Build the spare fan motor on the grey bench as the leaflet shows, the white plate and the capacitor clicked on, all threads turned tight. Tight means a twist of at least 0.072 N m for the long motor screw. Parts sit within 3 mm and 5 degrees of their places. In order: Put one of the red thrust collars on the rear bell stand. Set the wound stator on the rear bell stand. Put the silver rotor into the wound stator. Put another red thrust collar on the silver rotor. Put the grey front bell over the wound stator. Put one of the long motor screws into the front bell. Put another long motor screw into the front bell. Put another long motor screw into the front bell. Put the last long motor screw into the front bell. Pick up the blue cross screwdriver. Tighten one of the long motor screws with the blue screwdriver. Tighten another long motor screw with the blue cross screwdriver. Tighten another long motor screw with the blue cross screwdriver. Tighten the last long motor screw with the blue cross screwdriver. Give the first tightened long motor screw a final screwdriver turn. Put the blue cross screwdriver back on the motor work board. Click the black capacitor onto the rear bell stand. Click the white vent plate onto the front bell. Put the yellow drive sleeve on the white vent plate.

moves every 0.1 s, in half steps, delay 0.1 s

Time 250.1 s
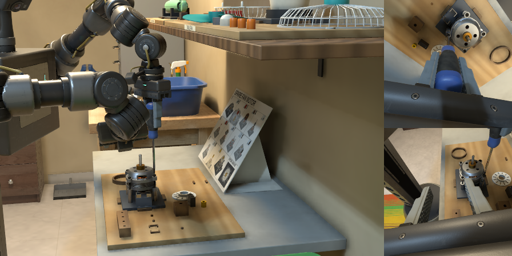C513 R452583567477547585595493530052e401543491 L472581603500600500426500567029e440500660

L498502502500368500500e513516502
L498502502500370500500e504506501
L500502500500370500500e496498499
L500502500500370500500e496496499
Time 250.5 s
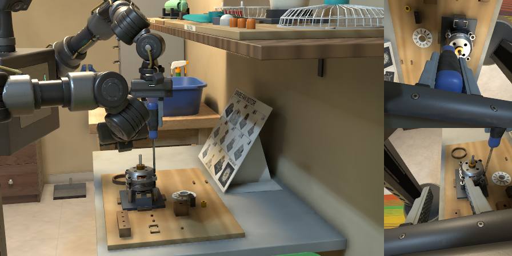C513 R452583567477547585595493530052e401543491 L472581603500600500401500483029e443504660

L500502500500368500500e496496501
L498502500500368500500e496494501
L500502502500368500500e496494501
L500500502500368500500e494494501
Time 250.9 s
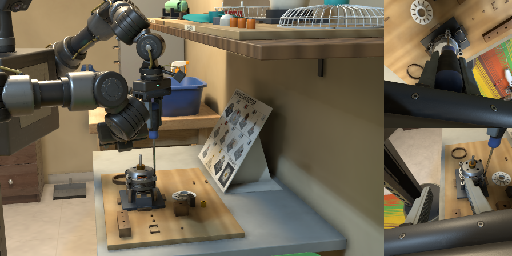C513 R452583567477547585595493530052e401543491 L472581603500600500450500413029e443505660

L498500500500368500500e494494501
L498500500500366500500e494494499
L498502500500366500500e496496499
L500502500500368500500e496496501
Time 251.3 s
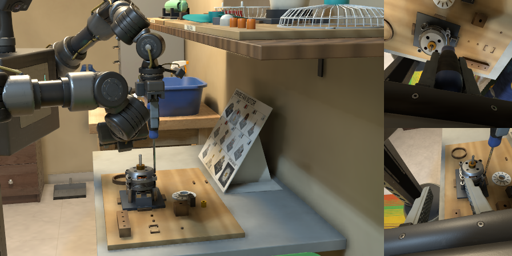C513 R452583567477547585595493530052e401543491 L472581603500600500537500407029e443504660

L500502500500370500500e496496501
L500502502500368502500e496494501
L498504502500372502500e494494501
L500508500500392500500
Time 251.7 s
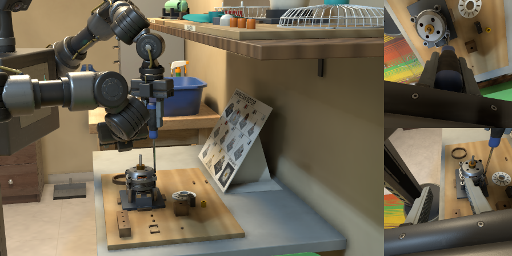C513 R452583567477547585595493530052e401543491 L472581603500600500596500472029e443505660

L500514500500424500500
L500512500500500500500
L500508502500576500500
L498506502500620498500
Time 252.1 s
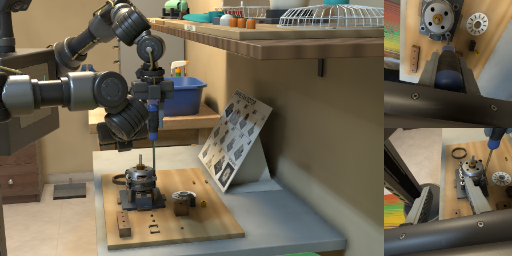C513 R452583567477547585595493530052e401543491 L472582603500600500598500519029e444506660

L498506500500634498500
L500506500500634500500
L500506500502632500500
L500506500500634498500e469466495
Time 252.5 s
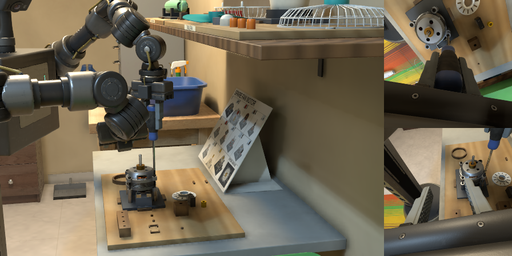C513 R452583567477547585595492530052e401543491 L472582603500600499580500440029e441502660

L500506500500632498500
L500506502500632498500e484482499
L500506500500632498500e492492499
L502506500500634500500e498498502
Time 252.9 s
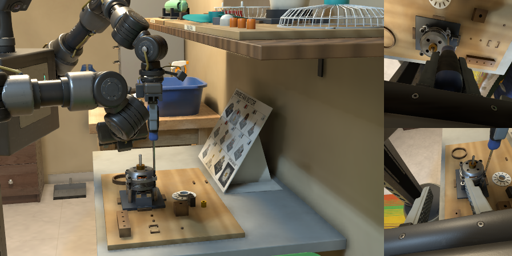C513 R452583567477547585595492530052e401543491 L471582603500600500503500400029e436498659

L502506500500634500500e498498500
L500506500498632498500e498494502
L500506500498634498500e497494505
L500506500498632498500e499496504
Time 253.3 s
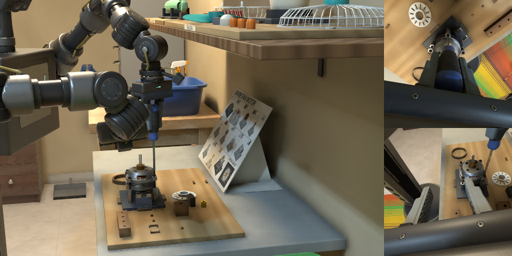C513 R452583567477547585595492530052e401543491 L472582603500600500424500435029e436498659

L502506500500634500500e501498504
L500506500500634500500e500498502
L500506500500634500500e501498504
L500506500498632500500e499496504
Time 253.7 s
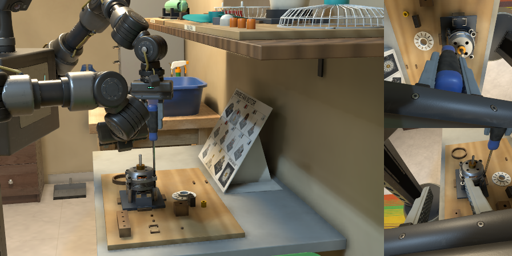C513 R452583567477547585595492530052e401543491 L472582603500600500402500519029e436498659

L500506500498632500500e498496502
L500506500500634500500e498498502
L500504500500622500500e498498500
L500504500500582502500
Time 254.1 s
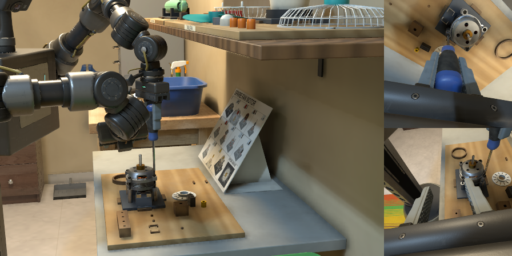C513 R452583567477547585595493530052e401543491 L472582603501600500453500588029e436497659

hold
L498504500500508500500
hold
hold
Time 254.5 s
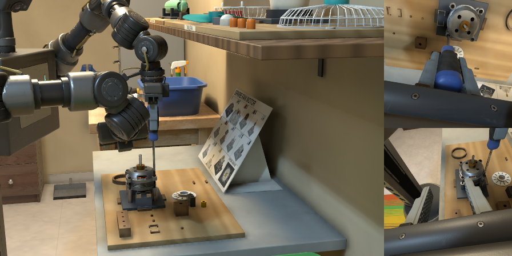C513 R452583567477547585595493530052e401543491 L472582603500600500487500599029e436497659

L500498500500482502500
L500492502500456502500
L500492500498420500500
L498496500500390500500
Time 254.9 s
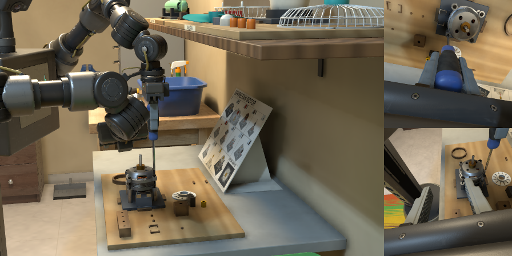C513 R452583567477547585595493530052e401543491 L472582603500600500474500597029e436498659

L500500502500372500500
L500502502500370500500
L500502500500370500500
L498502500500370500500
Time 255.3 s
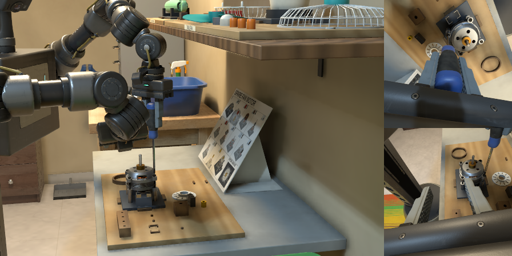C513 R452583567477547585595493530052e401543491 L472581603500600500413500549029e440502660

L498502500500368500500e506508499
L500502502500370500500e498496498
L500502502500370500500e494492499
L498502500500368500500e496496499
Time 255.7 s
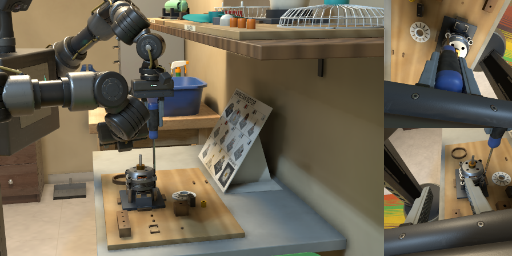C513 R452583567477547585595493530052e401543491 L472581603500600500407500462029e443505660

L498502500500366500500e496496499
L500502500500368500500e496496499
L500502502500370500500e496494499
L500502502500368500500e496494499
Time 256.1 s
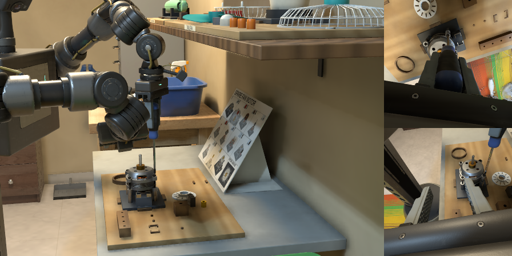C513 R452583567477547585595493530052e401543491 L472581603500600500472500404029e443505660

L498502500500368500500e496494499
L498502500500368500500e496496499
L498502500500368502500e494494499
L500502502500366502500e494494501
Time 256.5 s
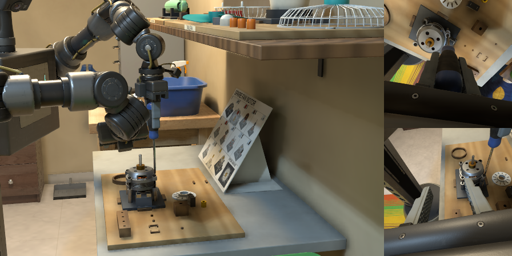C513 R452583567477547585595493530052e401543491 L472581603501600500557500418029e443505660

L500500502500366500500e496494501
L500502500500372500500e496496503
L500508500500390500500
L500514500500426500500
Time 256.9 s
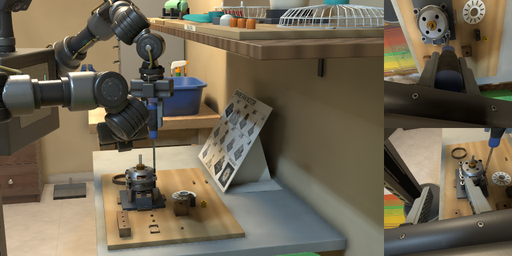C513 R452583567477547585595493530052e401543491 L472581603500600500600500493029e443505660

L498512500500502500500
L500508502500576500500
L498506502500622500500
L500506502500632498500
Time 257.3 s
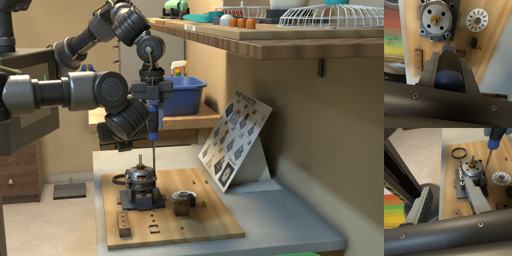C513 R452583567477547585595493530052e401543491 L472582603500600500600500502029e444506660

L500506500500634498500
L500506500502632498500
L500506500502632498500
L500506500500634498500
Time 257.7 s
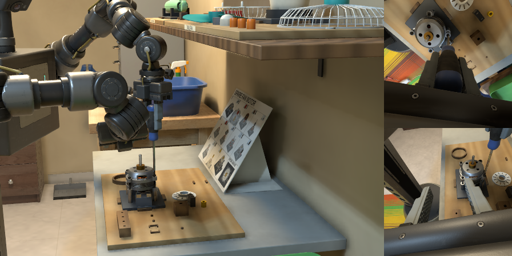C513 R452583567477547585595493530052e401543491 L472583603500600499565500424029e440501660

L500506502500636498500
L500506500500634498500e487488496
L500506500500632498500e496496499
L502506500500634500500e498498498
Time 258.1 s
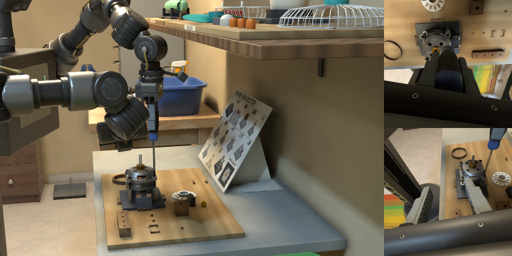C513 R452583567477547585595492530052e401543491 L471583603500600499481499402029e436497660

L502506500500634500500e498496500
L500506500500634498500e498496502
L500506500498634498500e498496502
L500506500498634500500e496496503
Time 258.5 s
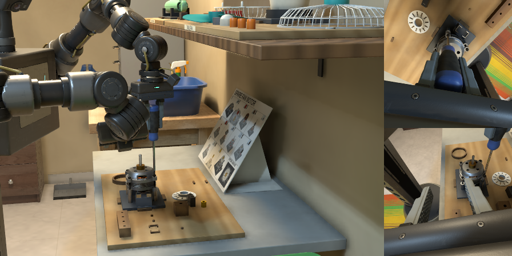C513 R452583567477547585595492530052e401543491 L471583603500600500412500453029e436498659

L502506500500632500500e498496502
L500506500500634500500e498498502
L500506500500632500500e498496502
L500506500500632500500e498498502
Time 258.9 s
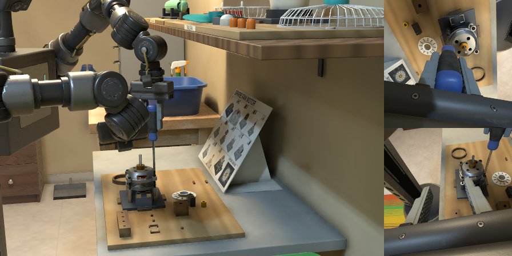C513 R452583567477547585595492530052e401543491 L472583603500600500408500540029e436497659

L500506500500632500500e500498502
L500504500500624500500e498498502
L500504500500582502500
L500504500500536502500
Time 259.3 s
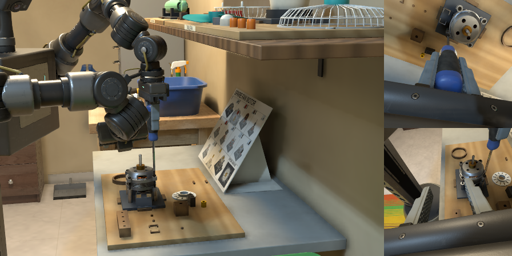C513 R452583567477547585595492530052e401543491 L472583603501600500472500596029e436498659

hold
L498504500500502500500
hold
L498502502500490500500
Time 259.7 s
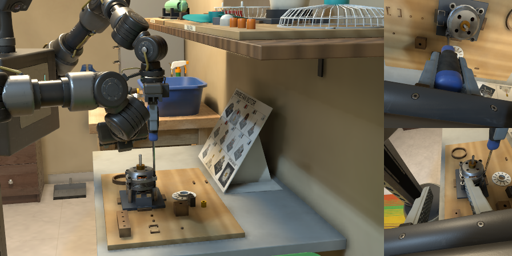C513 R452583567477547585595493530052e401543491 L472583603500600500487500599029e436498659

L498496502500472500500
L498494502498440502500
L498496500500404502500
L500500500500380500500
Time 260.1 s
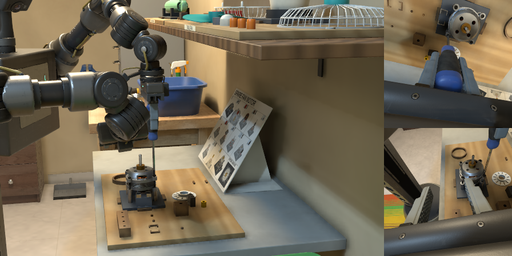C513 R452583567477547585595493530052e401543491 L471582603500600500468500595029e437498660

L500502500500370500500
L500502500500368500500
L500502502500368500500
L498502502500368500500e510512500
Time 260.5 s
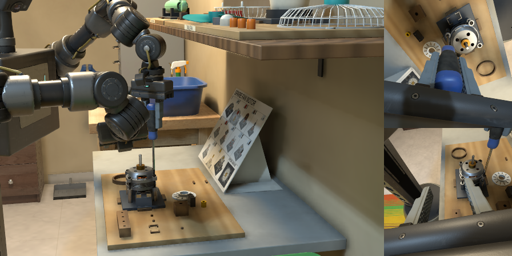C513 R452583567477547585595493530052e401543491 L472582603500600500408500539029e441503660

L498500502500370500500e500500500
L498502500500368500500e496494499
L500502500500370500500e494492499
L500502500500370500500e496494499
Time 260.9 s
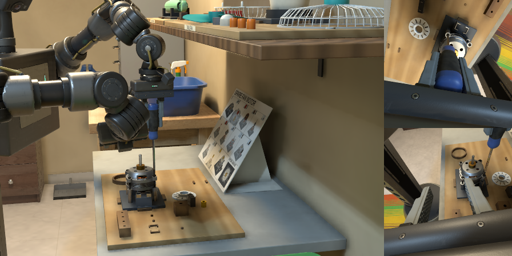C513 R452583567477547585595493530052e401543491 L471582603500600500412500452029e443505661

L500502502500370500500e496496499
L500502502500368500500e496496499
L498502502500368500500e496496499
L498500500500368500500e496494499
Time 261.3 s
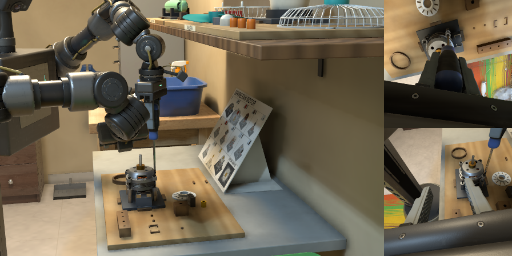C513 R452583567477547585595493530052e401543491 L472582603500600500482500402029e443505661

L498502500500368500500e496494499
L500502500500370502500e494494499
L500502500500368502500e494496501
L500500500500366500500e494494501
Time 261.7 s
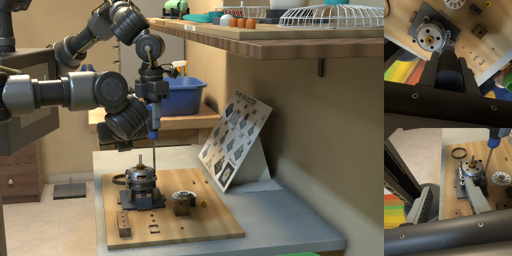C513 R452583567477547585595493530052e401543491 L471582603500600500565500424029e443505660

L498502500500368500500e496494503
L498506502500380500500e498496502
L500512502500402500500
L500514502500460500500
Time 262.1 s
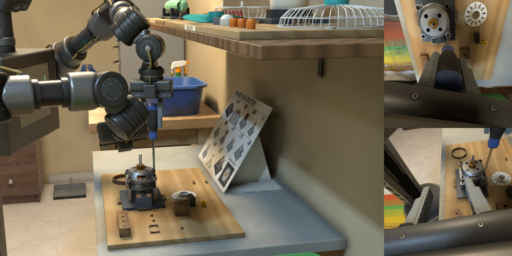C513 R452583567477547585595493530052e401543491 L471582603500600500600500502029e443505660

L500510502500540500500
L498508502500602500500
L498508500502630500500
L500508500502634500500
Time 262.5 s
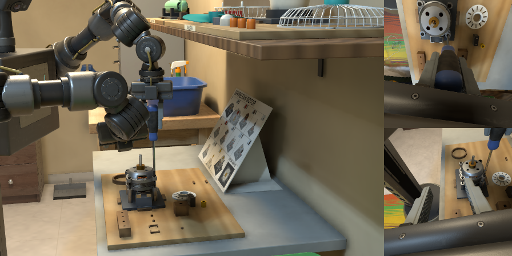C513 R452583567477547585595492530052e401543491 L471583603500600499600500491029e443505661

L500508500502636500500
L500508500502634500500
L498508502502634498500
L498508502500634498500
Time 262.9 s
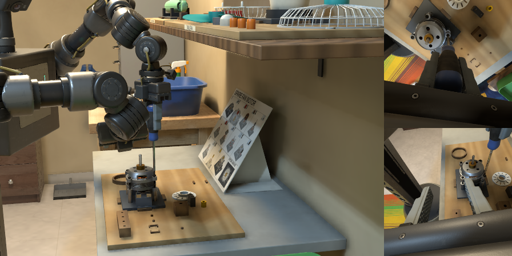C513 R452583567477547585595492530052e401543491 L472583603500600499556500417029e439500660

L500508502500634500500e487486496
L500508500502636500500e493496495
L500508500502634500500e497500496
L500508500500634500500e498498500
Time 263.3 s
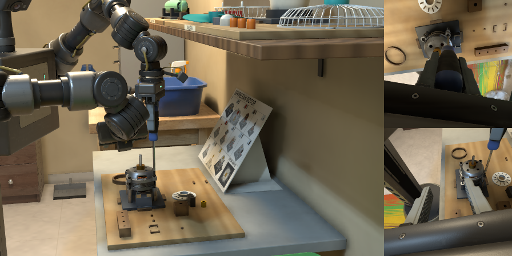C513 R452583567477547585595492530052e401543491 L471583603500600500471500404029e437498660

L500508500500632500500e498498502
L500508500500634500500e498498502
L500508500500636500500e498498502
L500508500500634500500e498498502
